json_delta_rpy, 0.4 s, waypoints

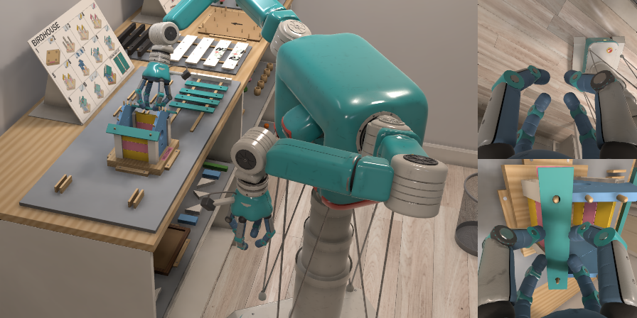R 443 -340 139, 31 48 -82, 91 9 40, 37, tips 0 -26 122, 24 0 123, 0 25 123, -25 0 123. L 387 359 216, 0 0 -100, 70 -72 0, 26, tips 0 19 123, 20 0 123, 0 -20 123, -20 0 124. Base. Camera 743 1270 1083, -28 -78 -57, -95 31 4

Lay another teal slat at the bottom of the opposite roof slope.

{"right": {"position": {"x": -0.8, "y": -0.4, "z": 0.8}, "rotation": {"roll": -0.5, "pitch": 0.0, "yaw": 0.5}, "grip": 0.35, "thumb": {"thumb_x": 0.0, "thumb_y": -3.4, "thumb_z": 0.1}, "index": {"index_x": 3.2, "index_y": 0.0, "index_z": 0.1}, "middle": {"middle_x": 0.0, "middle_y": 3.3, "middle_z": 0.2}, "ring": {"ring_x": -3.4, "ring_y": 0.0, "ring_z": 0.3}}, "left": {"position": {"x": 0.5, "y": 0.1, "z": 0.4}, "index": {"index_x": 1.0, "index_y": 0.0, "index_z": 0.5}, "middle": {"middle_x": 0.0, "middle_y": -0.9, "middle_z": 0.5}, "ring": {"ring_x": -0.3, "ring_y": 0.0, "ring_z": -1.1}}}
